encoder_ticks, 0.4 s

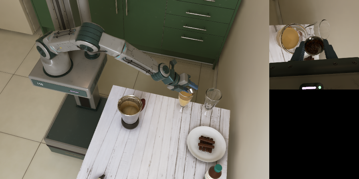R joints -65 49 30 90 73 2 -2, 53 729 212, -25 72 -65, 1 67 74, 45. Torso joints 546. Camera 862 646 1259, -57 -15 -81, -26 97 0
1309,2608,2395,3071,2881,2067,2025,45,546

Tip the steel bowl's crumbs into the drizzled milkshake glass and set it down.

1316,2610,2429,3086,2776,2000,1928,35,546
